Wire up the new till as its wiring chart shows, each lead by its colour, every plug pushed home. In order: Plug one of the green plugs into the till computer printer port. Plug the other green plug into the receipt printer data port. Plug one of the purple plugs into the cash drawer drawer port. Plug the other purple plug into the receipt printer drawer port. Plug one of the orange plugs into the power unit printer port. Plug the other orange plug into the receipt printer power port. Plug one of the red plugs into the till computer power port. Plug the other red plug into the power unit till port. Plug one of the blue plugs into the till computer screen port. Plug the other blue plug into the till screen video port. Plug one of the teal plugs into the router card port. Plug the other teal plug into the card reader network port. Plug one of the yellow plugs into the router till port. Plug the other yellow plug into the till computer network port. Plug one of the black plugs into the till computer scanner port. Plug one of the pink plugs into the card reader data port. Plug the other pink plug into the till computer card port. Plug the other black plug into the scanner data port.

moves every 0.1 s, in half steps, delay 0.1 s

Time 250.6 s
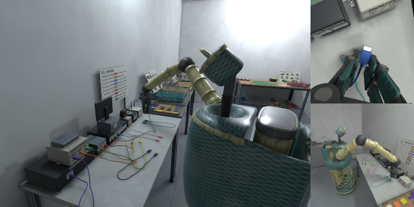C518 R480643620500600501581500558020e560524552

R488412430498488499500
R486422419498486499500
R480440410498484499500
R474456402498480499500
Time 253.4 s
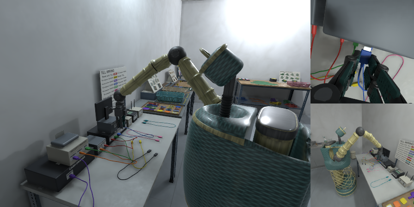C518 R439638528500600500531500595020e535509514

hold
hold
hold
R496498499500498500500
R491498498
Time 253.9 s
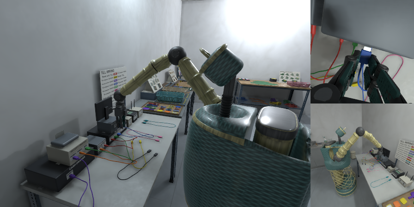C518 R439638529500600500531500595020e535509514

R490500500
R489500502
R486500502
R482500504
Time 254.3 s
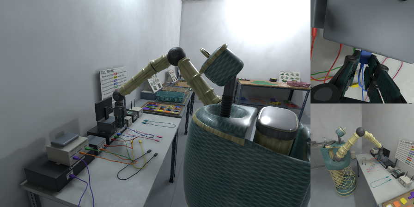C518 R437638529500600500530500595020e534510514

R482500504
R482502504
R488502503
hold
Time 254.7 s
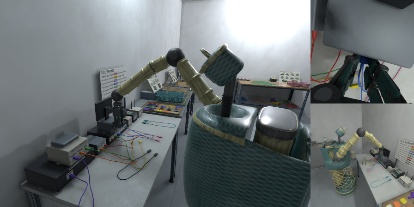C518 R435638529501600500531500595020e532511515

R492502501
R494502501
R497502500
R500502500
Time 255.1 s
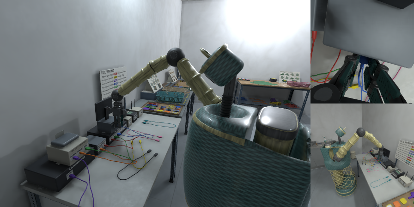C518 R435638529500600500531500595020e532511514

hold
R500500500
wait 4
R501500498
hold
hold
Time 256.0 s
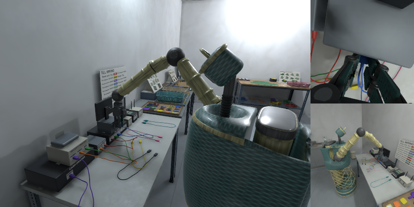C518 R435638529500600500530500595020e533511514

R501500498500500500514
hold
hold
hold
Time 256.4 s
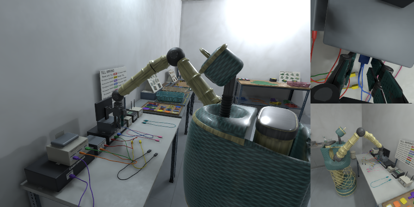C518 R435638529499600500531500595034e533510514

R502492497
R508480496
R520468503
R536464512500498500503e542476511
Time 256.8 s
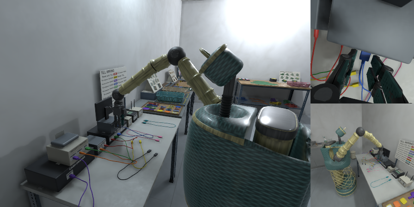C518 R436635529500600500530500595034e534509514

R552470527500498500505e553474520
R565482540500498500500e556478525
R572488554500496500503e560482533
R572492567e561488542
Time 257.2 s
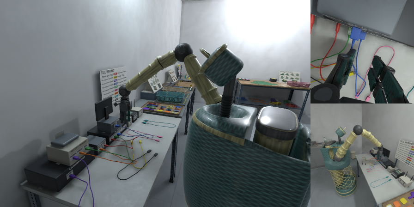C518 R448630536499600500529500596041e545504517

R567494581500496497500e558496546
R556498588500494497500e550508550
R545498597501494498500
R537498601501494498500
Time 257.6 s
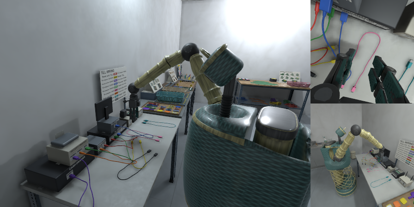C518 R462629553499600500525500597042e558503527

R534500601500494500500
R531500601500494500500
R534500601501494498500
R532500600501492498500e530530550
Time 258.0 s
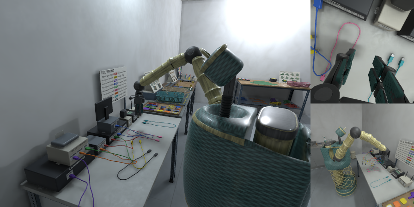C518 R469629576500600500521500598042e565508538

R531504599501492498500e529534552
R532516600500494500500
R534530594502496501500
R535544587503496500500
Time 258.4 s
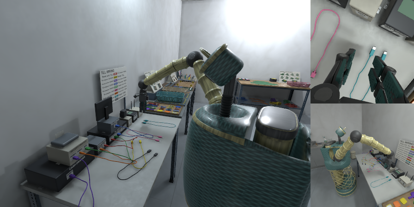C518 R476631598500600499515501599042e571515550

R532556577
R531566569
R528572559502498501500
R522570544e501548536
